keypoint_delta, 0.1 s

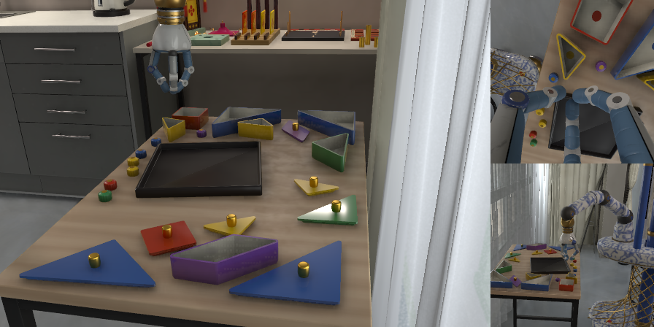R -177 281 1103, -6 100 1, 94 6 -34, 8, tips 0 -18 144, 8 5 142, -8 5 142. Base. Camera 409, -1 40 92, 100 3 0

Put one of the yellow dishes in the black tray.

R507539514496501508508501495t500496503i509505505m491505505
